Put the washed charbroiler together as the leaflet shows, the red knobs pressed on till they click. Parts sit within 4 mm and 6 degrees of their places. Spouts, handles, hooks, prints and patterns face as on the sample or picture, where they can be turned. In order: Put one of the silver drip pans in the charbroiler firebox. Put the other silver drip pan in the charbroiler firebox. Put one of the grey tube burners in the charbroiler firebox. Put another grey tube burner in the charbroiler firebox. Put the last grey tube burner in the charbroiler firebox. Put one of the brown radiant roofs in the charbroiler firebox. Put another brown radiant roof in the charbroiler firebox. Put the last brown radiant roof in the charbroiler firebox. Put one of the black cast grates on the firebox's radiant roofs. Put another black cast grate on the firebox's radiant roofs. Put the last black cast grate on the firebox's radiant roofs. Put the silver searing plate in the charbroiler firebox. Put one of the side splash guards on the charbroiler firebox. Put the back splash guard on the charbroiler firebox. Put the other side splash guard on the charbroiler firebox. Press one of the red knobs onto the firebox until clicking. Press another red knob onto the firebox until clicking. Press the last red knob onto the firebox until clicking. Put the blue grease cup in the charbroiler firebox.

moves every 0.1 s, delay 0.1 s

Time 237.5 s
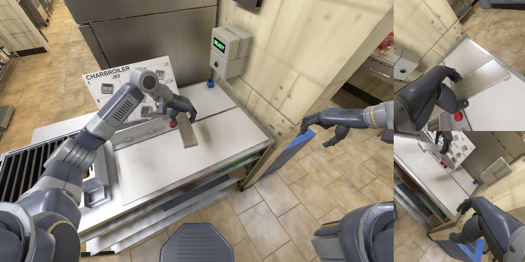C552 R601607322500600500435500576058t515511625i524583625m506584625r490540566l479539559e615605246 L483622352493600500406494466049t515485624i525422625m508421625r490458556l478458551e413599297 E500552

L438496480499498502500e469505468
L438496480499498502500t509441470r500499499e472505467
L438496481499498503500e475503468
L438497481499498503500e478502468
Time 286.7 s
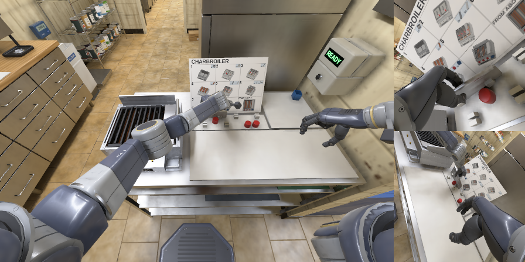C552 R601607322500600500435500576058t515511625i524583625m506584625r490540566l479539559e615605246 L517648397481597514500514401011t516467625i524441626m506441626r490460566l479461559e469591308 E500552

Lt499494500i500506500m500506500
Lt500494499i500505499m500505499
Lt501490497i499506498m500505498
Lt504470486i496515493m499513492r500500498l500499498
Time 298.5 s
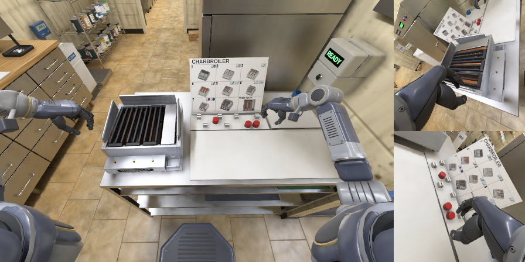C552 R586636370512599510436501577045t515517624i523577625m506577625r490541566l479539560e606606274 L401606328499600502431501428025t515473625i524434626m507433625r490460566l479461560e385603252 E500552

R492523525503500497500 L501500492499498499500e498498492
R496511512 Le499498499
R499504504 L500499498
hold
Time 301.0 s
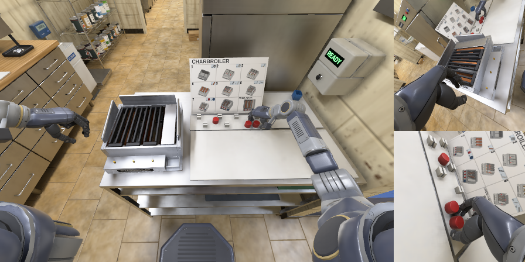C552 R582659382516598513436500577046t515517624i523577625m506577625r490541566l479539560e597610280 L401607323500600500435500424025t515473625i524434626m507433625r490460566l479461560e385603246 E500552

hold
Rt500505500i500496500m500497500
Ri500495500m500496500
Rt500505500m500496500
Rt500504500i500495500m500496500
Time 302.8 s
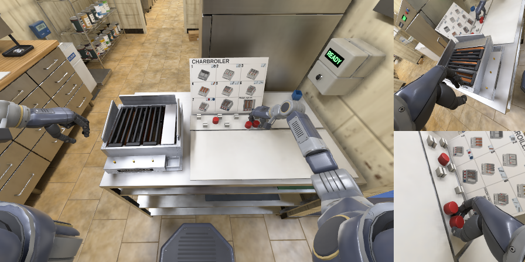C552 R582659382516598513436500577028t516525624i524568625m506569625r491541561l479540555e597610280 L401607323500600500435500424025t515473625i524434626m507433625r490460566l479461560e385603246 E500552

R500498499r500501497l500500498
R500496499m500493498l500501498
R500491499
R500477498500499501500r499501498l500501499
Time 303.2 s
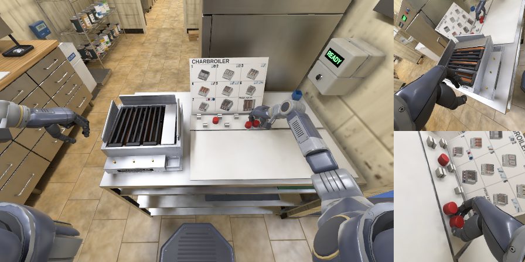C552 R582658382516598513436500577028t516525624i524568625m506569625r490541558l479540552e597610280 L401607323500600500435500424025t515473625i524434626m507433625r490460566l479461560e385603246 E500552

R497463496500498501500e510488503
R486450492500495500500e512485503
R474441486500492500500e510484505
R461440480500488500500e507484507 L500499499
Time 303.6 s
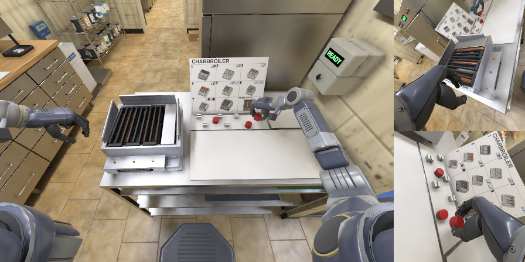C552 R578640380515598514432500573028t516525624i524568625m506569625r490542556l478541551e601606281 L401606323500600500435500424025t515473625i524434626m507433625r490460566l479461560e385603246 E500552

R451445475500484500500e504485510
R445459472500482500500e499489511
R443473471500481500500e495494511
R444486471500481500500e491498511
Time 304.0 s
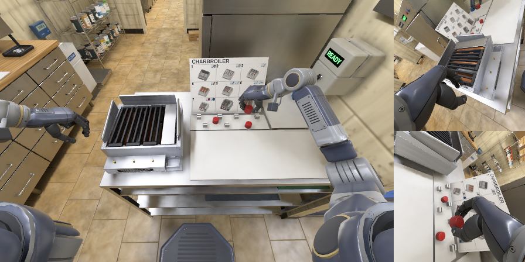C552 R556619370512598518416500555028t516525624i524568625m506569625r490542556l478541551e603600284 L401607323500600500435500424025t515473625i524434626m507433625r490460566l479461560e385603246 E500552

R444495471499481500500e488502512
R444499471499481501500e485503513
R444499471500482501500e484502514
R444499471500482500500e482500515
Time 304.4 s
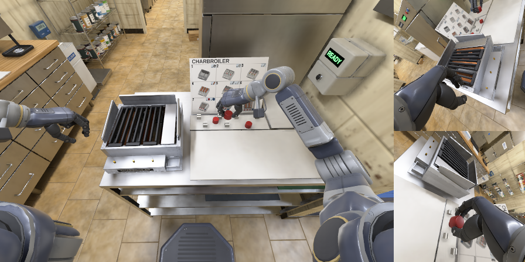C552 R531617357506598520404500529028t516525624i524568625m506569625r490542556l478541551e599600289 L401606323500600500435500424025t515473625i524434626m507433625r490460566l479461560e385603246 E500552

R444499471500482500500e479498518
R445499472500482501500e477497519
R445499472500481501500t502515496r500501499l500501499e474497519
R445499472501481500500e470495520
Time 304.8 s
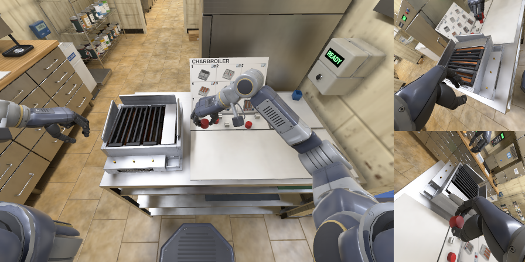C552 R506617345500598521400500501028t516525624i524568625m506569625r490542556l478541551e590600297 L401606323500600500435500424025t515473625i524434626m507433625r490460566l479461560e385603246 E500552

R445499471501482500500e467494520
R445499471500482501500e464493519
R445500472500482501500e460493517
R446506472500482501500e458495513
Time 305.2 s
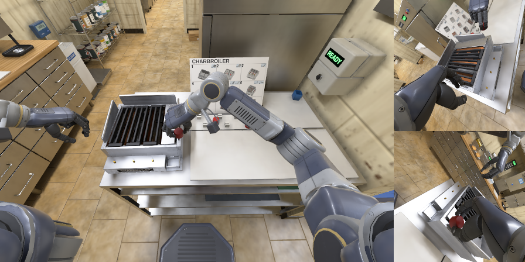C552 R481617333494598521404500473028t516525624i524568625m506569625r490543555l478542550e576597305 L401606323500600500435500424025t515473625i524434626m507433625r490460566l479461560e385603246 E500552

R448515473500482501500e458498508
R456527477500485501500
R466536482501489501500
R480538489501493500500
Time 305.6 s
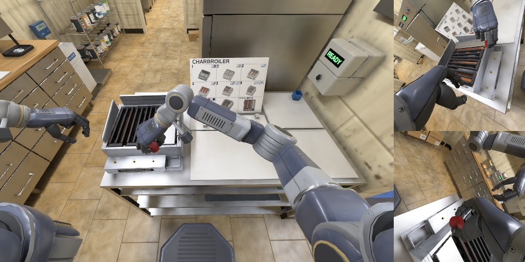C552 R459626323489598519413500450028t516525624i524568625m506569625r490543555l478542550e558596309 L401607323500600500435500424025t515473625i524434626m507433625r490460566l479461560e386603246 E500552

R492534494
R499523497500499501500
R501511499
R501503500
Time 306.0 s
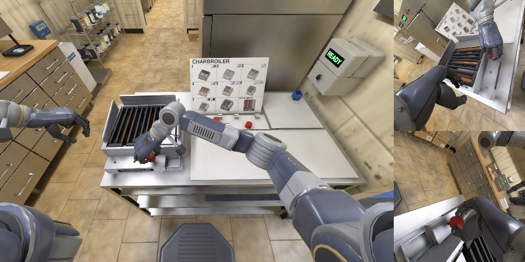C552 R455639320488597519416500446028t516525624i524568625m506569625r490543555l478542550e553602306 L401607323500600500435500424025t515473625i524434626m507433625r490460566l479461560e385603246 E500552

hold
hold
hold
hold
hold
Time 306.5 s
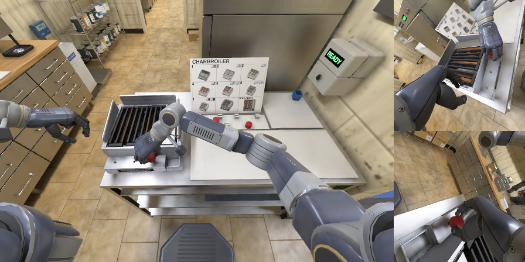C552 R455639321488597519416500446028t516525624i524568625m506569625r490543555l478542550e553603306 L401607323500600500435500424025t515473625i524434626m507433625r490460566l479461560e385603246 E500552

hold
R502499499
R503499499
hold
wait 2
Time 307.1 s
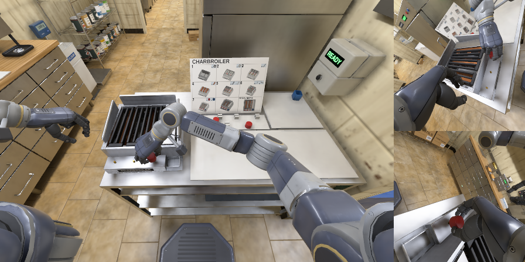C552 R455639321488597519416500446028t516525624i524568625m506569625r490543555l478542550e554603306 L401607323500600500435500424025t515473625i524434626m507433625r490460566l479461560e385603246 E500552

R501500499
R501502499501500501500
R501505499
R501505498501500501500
R502505499501500501500
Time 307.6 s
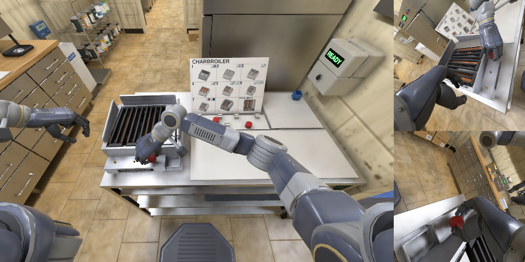C552 R455641321487597520416500446028t516525624i524568625m506569625r490543555l478542550e554604305 L401607323500600500435500424025t515473625i524434626m507433625r490460566l479461560e385603246 E500552

R502505499
R501505499
R501505499t500515496m499492497
R501505499
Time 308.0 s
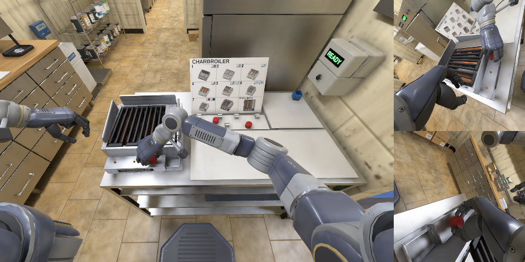C552 R455643321486597520416499446028t516525624i524568625m506569625r490543555l478542550e555605304 L401607323500600500435500424025t515473625i524434626m507433625r490460566l479461560e385603246 E500552

R501505499e501499501
R501503499
hold
hold
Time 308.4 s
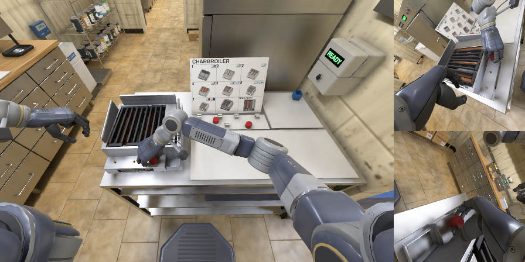C552 R455645321486597520416500446028t516525624i524568625m506569625r490543555l478542550e555605304 L401607323500600500435500424025t515473625i524434626m507433625r490460566l479461560e385603246 E500552

Rt502524492i499488497m500488495r500500501l501500501
R501500499t505542481i497478493m500479491r500500502l501499502
R501501499t508555465i496470487m499471484
R501503499i496470487r500501500l501500500
R501505499t508555465i496469487m498470484l500501499
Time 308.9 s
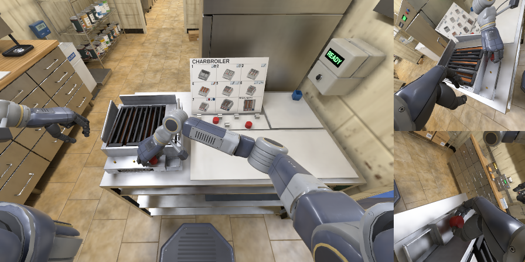C552 R455645321486597520416499446026t516527624i524567625m507568624r490543557l478541552e555606304 L401606323500600500435500424025t515473625i524434626m507433625r490460566l479461560e385603246 E500552

R501507499r500500499
R501510499i496468486
R501512499
R501514499t509555464i495469486m499471485
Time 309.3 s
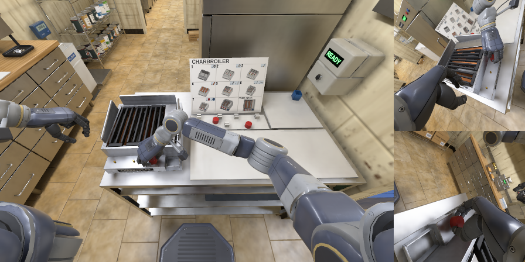C552 R455645321486597521416499446025t515527624i524566625m506568624r490543556l478542551e555606304 L401606323500600500435500424025t515473625i524434626m507433625r490460566l479461560e385603246 E500552

R501516500
R501518500
R501519501
R500521501
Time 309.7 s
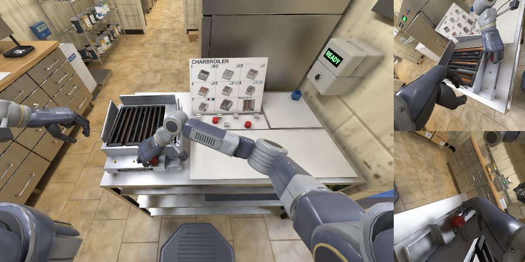C552 R454646322485597521416499446024t512527623i525564625m503568624r490543556l478542551e554607304 L401606324500600500435500424025t515473625i524434626m507433625r490460566l479461560e384603247 E500552

R500523501
R499501502500500500500 L499501502
R499500502499500499500
R499502502
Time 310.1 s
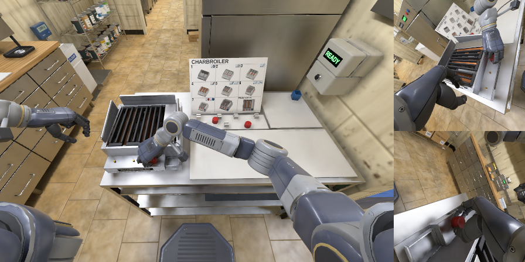C552 R455646321485596522416500446023t511527623i525563624m503568624r490543556l478542551e554607305 L401606324500600500435500424025t515473625i524434626m507433625r490460566l479461560e384603247 E500552

hold
hold
hold
R500500501499500500500
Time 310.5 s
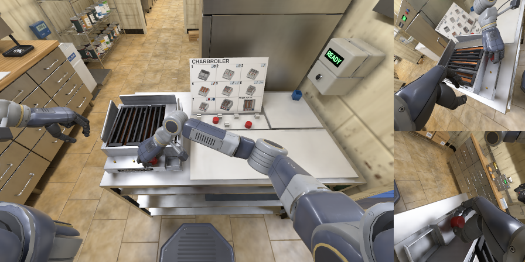C552 R455646321486597521416500446024t512527623i526563625m503568624r490543556l478542551e555607304 L401606323500600500435500424025t515473625i524434626m507433625r490460566l479461560e385603247 E500552

R500498501
R500497501
hold
hold
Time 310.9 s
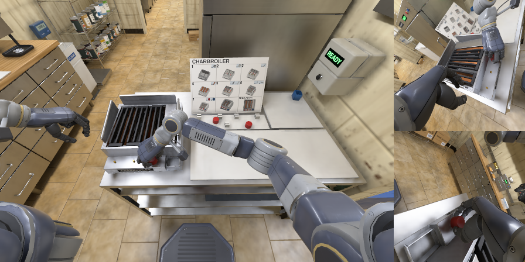C552 R455646320487597520416500446024t513527623i526563625m503568624r490543556l478542551e555606304 L401607323500600500435500424025t515473625i524434626m507433625r490460566l479461560e385603246 E500552

R501499499500500500500
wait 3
R501499499500500500500t510555465i494473487
hold
hold
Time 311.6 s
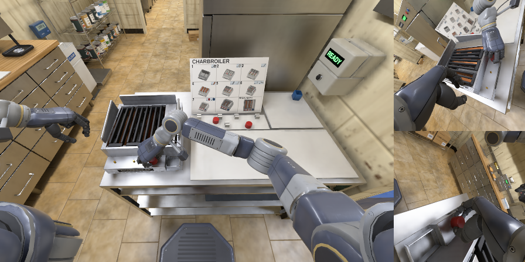C552 R456646320487597520416501445024t512527623i525563625m503568624r490543556l478542551e555606304 L401607323500600500435500424025t515473625i524434626m507433625r490460566l479461560e385603246 E500552

hold
Rt507542480i496480492m502478491
R500498501500501501500t502514497i499494498m501493498
R500498502500501502500t500499500i500501500m500501500
R500498502t500498500i500502500m499502500
Rt500498500i500502500m499503500
Rt500496500i500503500m500504500
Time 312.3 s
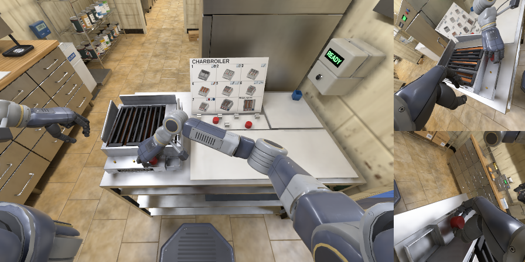C552 R455645321486597520416499446029t512524623i525567625m503570625r490543556l478542551e555606304 L401606323500600500435500424025t515473625i524434626m507433625r490460566l479461560e385603246 E500552

Rt501492500i499507500m502507500r500498504l500500503
Rt502494501i499508500m503504501r500499504l501498505
Rt502497501m503500500r500497505l501497504
Rt502500501i500501500r500499505l501498504
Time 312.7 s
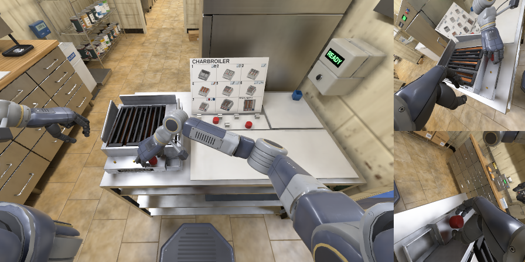C552 R455645321486597520416499446043t513518624i524574625m504577625r490541559l478541554e555606303 L401607323500600500435500424025t515473625i524434626m507433625r490460566l479461560e385603246 E500552

Rt501501500m501499500r500500505l500499504
Rt501501500l500500502
Rr500500502l500500502
hold
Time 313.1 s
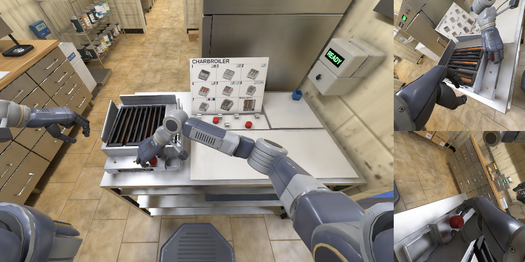C552 R455645321486597520416499446042t515518624i524575625m506575625r490541565l479539559e555606303 L401607323500600500435500424025t515473625i524434626m507433625r490460566l479461560e385603246 E500552

hold
R501496499t500498500i500502500m500502500
R501490499
R502477500
R505464502500501500500
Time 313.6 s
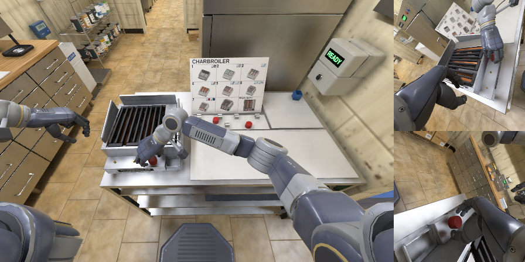C552 R455642321486597520416499446045t515517624i524577625m506577625r490540566l479539560e555606304 L401607323500600500435500424025t515473625i524434626m507433625r490460566l479461560e385603246 E500552

R512452509500504500500
R521447518500506500500e512475514
R533453529500509500500
R541464536499511499500
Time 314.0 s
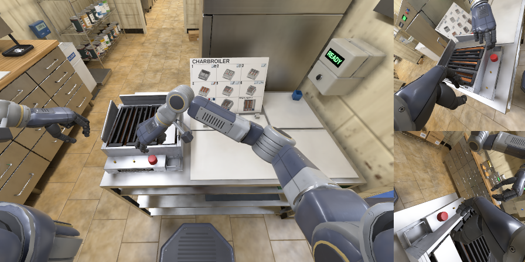C552 R462622327487597521412499452046t515516624i524577625m506577625r490540566l479539560e558598309 L401607323500600500435500424025t515473625i524434626m507433625r490460566l479461560e386603246 E500552

R545479540499513499500
R545491541499513500500
R546497542500513500500
R546500541500513499500e522495496
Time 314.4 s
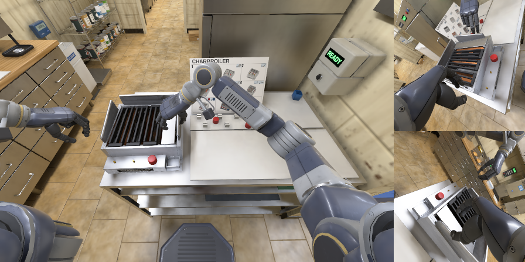C552 R481614345492597522405499470046t515516624i524577625m506577625r490540566l479539560e568594309 L401606323500600500435500424025t515473625i524434626m507433625r490460566l479461560e385603246 E500552

R546506541500513499500e520495496
R545514542500514500500
R546527542500514500500
R546538542499513499500
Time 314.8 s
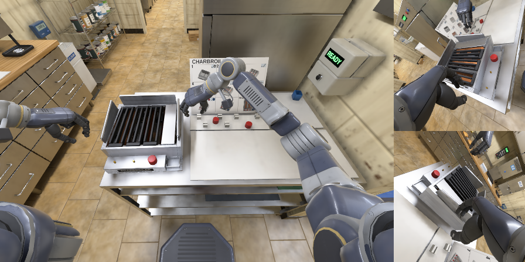C552 R501618364497597522400499490046t515516624i524577625m506577625r490540566l479539560e577593307 L401607323500600500435500424025t515473625i524434626m507433625r490460566l479461560e385603246 E500552

R545546542499513499500
R543549540500513500500
R538543534501511500500e497503500
R531534526501508500500
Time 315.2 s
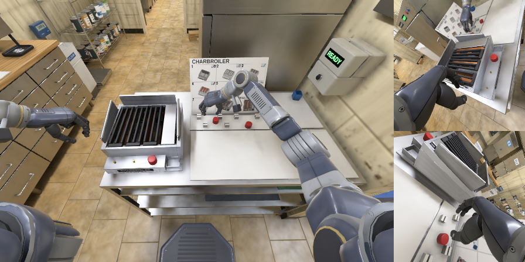C552 R521639382502598520400500510046t515516624i524577625m506577625r490540566l479539560e579598304 L401607323500600500435500424025t515473625i524434626m507433625r490460566l479461560e385603245 E500552

R519521516501505500500
R509511507500503499500
R503503502
hold
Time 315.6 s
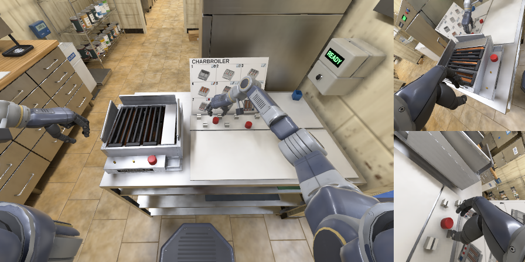C552 R528647389504598520401500517046t515516624i524577625m506577625r490540566l479539560e577597304 L401607323500600500435500424025t515473625i524434626m507433625r490460566l479461560e385603245 E500552

hold
hold
hold
R501502499501500501500
R500506499
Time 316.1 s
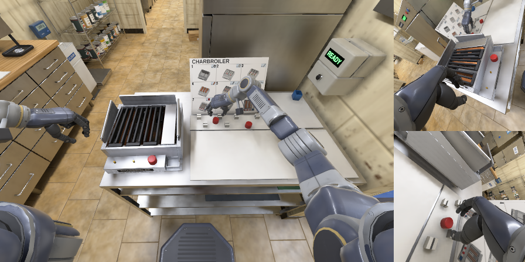C552 R528647389504598520401500517046t515516624i524577625m506577625r490540566l479539560e576597305 L401607323500600500435500424025t515473625i524434626m507433625r490460566l479461560e385603245 E500552

R500510498
R500513498
R501516499
R501517499
